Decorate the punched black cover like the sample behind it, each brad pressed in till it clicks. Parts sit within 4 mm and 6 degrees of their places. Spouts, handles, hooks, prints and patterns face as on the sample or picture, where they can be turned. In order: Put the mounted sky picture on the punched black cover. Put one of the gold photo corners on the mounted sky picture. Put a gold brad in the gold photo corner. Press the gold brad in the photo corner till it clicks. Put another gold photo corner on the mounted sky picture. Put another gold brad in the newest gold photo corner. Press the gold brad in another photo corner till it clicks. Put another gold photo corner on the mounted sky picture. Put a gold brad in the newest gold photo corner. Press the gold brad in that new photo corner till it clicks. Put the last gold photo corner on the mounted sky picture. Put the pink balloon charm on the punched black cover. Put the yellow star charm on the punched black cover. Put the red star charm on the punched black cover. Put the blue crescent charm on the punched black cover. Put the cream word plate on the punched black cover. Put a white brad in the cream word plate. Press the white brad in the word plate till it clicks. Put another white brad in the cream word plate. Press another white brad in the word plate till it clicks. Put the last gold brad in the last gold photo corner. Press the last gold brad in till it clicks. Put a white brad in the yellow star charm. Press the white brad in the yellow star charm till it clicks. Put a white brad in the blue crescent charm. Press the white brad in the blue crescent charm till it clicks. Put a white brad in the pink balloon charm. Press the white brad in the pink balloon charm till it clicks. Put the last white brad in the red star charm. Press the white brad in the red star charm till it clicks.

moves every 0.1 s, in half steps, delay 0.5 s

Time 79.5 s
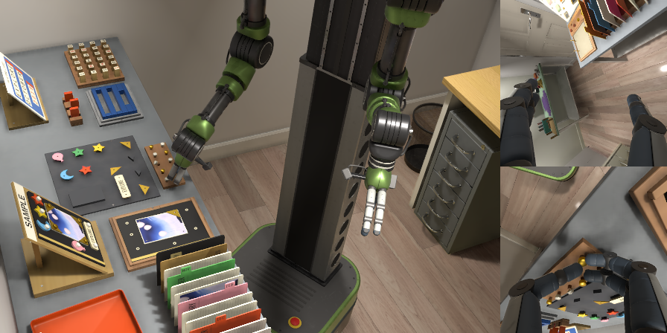C543 R465857616472595511468502405001t500490629i512511631m488506630e517761655 L582775495484565426514576564126t500575645i512426647m488426647e605759603

hold
hold
R501496502
R501490502
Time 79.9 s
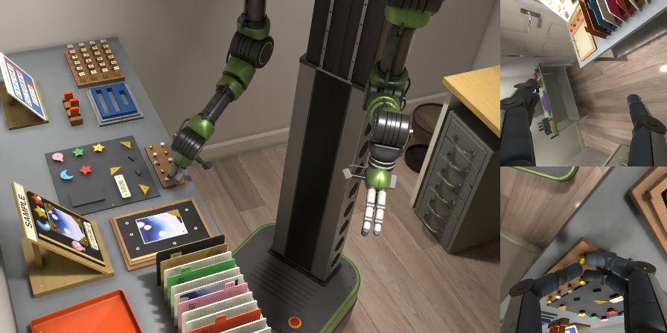C543 R465856616472595511468502405001t500490629i512510631m488506630e517761655 L582775495484565426514576564126t500575645i512426647m488426647e605759603

R501484502
R502478499500502500500
R502472490498510501500
R502466477498520501500
R502472453493538503500
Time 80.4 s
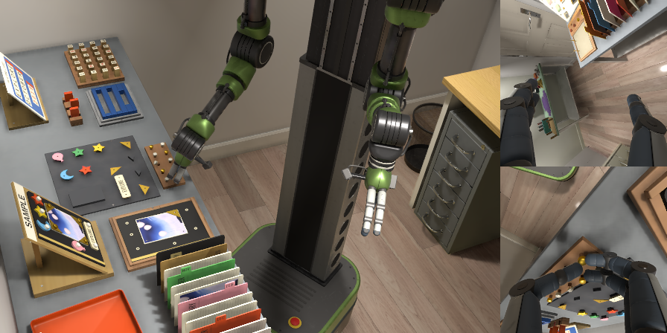C543 R465856616472595511468502405001t500490629i512510631m488507630e517761655 L582775495484565426514576564126t500575645i512426647m488426647e605759603

R501480428489556505500
R501488409485574505500
R501494400486586502500
R501498395491592495500
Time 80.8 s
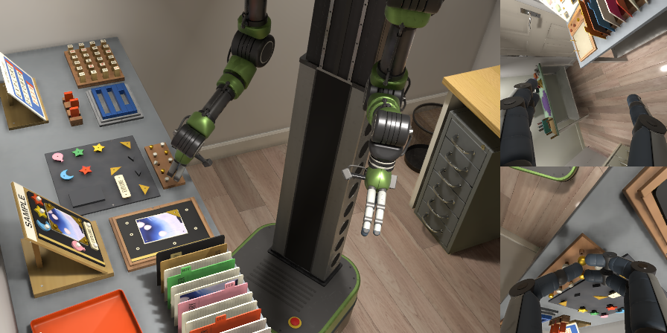C543 R465853616472595511466502406001t500490629i512510631m488507630e518761656 L582775495484565426514576564126t500575645i512426647m488426647e605759603

R501502395498592490500
R502504397501586488500m500499500
R502508406501574493500t500503499i500497499
R501516433500554496500t500503498
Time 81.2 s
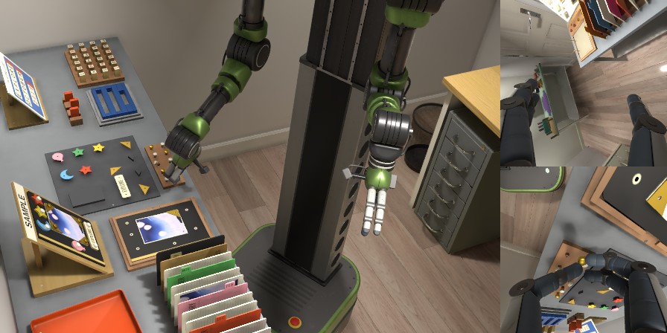C543 R465849606473595514443496418001t500490629i512511631m488507630e513762650 L582775495484565426514576564126t500575645i512426647m488426647e605759603

R501522460499534498500
R501520484497518499500i500496498m500499500
Rt500502499
Rt500501500i500496498m500501500
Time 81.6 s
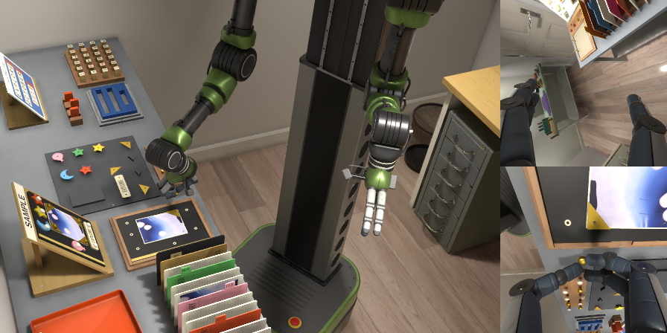C543 R466850589485596522410496456001t500490629i512511631m488507630e503760634 L582775495484565426514576564126t500575645i512426647m488426647e605759603

Rm500501500
hold
Rt500502499i500497498
hold
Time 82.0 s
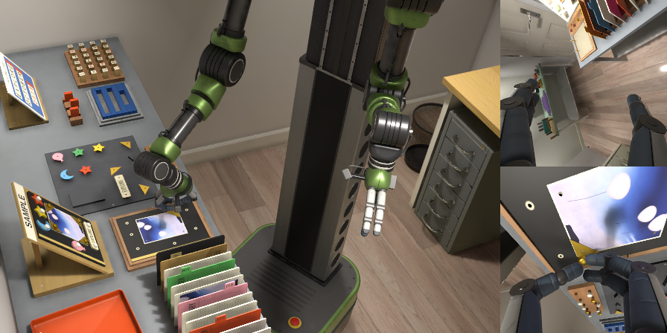C543 R466853580492596525402498480001t500491628i512511632m488506630e496757624 L582775495484565426514576564126t500575645i512426647m488426647e605759603

hold
hold
R502500499
hold
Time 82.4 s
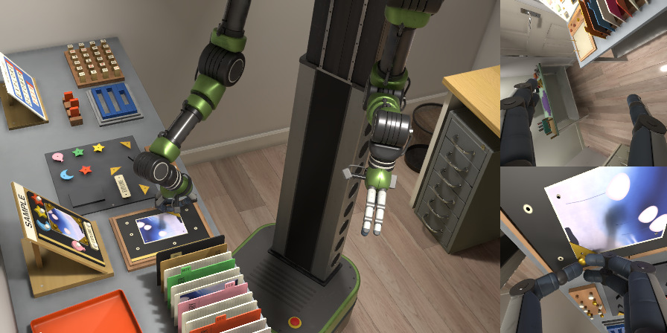C543 R466854580493597525402497481001t500490629i512510632m488506630e496756624 L582775495484565426514576564126t500575645i512426647m488426647e605759603

R501502497
R502502499
R501504502
R500506504
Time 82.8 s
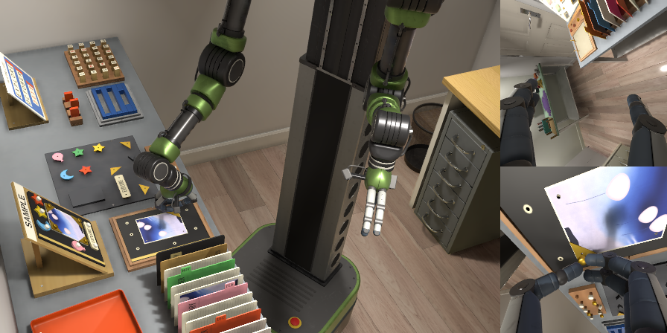C543 R466854580493597524402497481001t500490629i512511632m488506630e496757624 L582775495484565426514576564126t500575645i512426647m488426647e605759603

R500508504
R501508502
R501508502
R503508501
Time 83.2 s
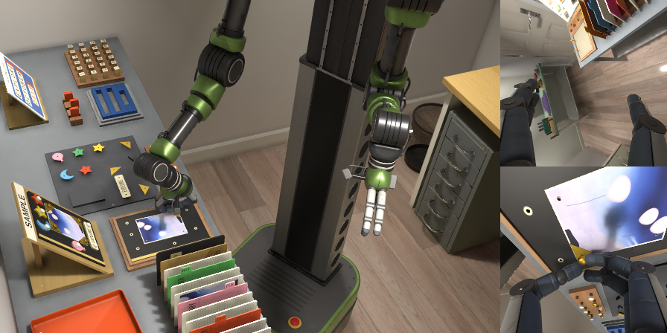C543 R466854579493597525402497481001t500490629i512511631m488506630e495756624 L582775495484565426514576564126t500575645i512426647m488426647e605759603

hold
hold
R502502504
hold
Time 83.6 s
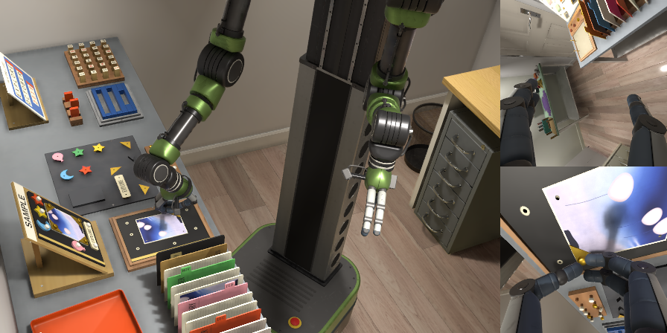C543 R466855579493597524402497481001t500490629i512511631m488506630e495756623 L582775495484565426514576564126t500575645i512426647m488426647e605759603

hold
Rt500501499i500498499
Rt500500501i500500501
Rt500498500i500502500m500502500
Rt500497500i500503500m500503500
Rt500495500i500504500m500505500
